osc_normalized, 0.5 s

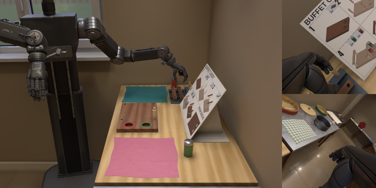R 570 13 328, 0 0 -100, 100 0 0, 81, tips 13 -10 103, 18 89 104, 3 90 105, -11 90 102, -24 88 86. L 69 714 146, 4 5 -100, -40 -91 -6, 32, tips 13 -17 105, 20 -62 106, 6 -62 106, -9 -33 55, -18 -33 50. Base. Camera 1558 217 700, -91 15 -38, 18 98 -2

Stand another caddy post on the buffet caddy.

[0.000, 0.000, 0.000, 0.000, 0.000, 0.000, -1.00, 0.000, 0.000, 0.000, 0.000, 0.000, 0.000, 0.000, 0.000, 0.000, 0.000, 0.000, 0.000, 0.000, 0.000, 0.000, -0.461, 0.437, -0.069, 0.008, 0.001, 0.516, 0.21, 0.000, 0.000, 0.000, 0.000, 0.000, 0.000, 0.000, 0.000, 0.000, 0.000, 0.000, 0.000, 0.000, 0.000, 0.000, 0.000, 0.000, 0.000]
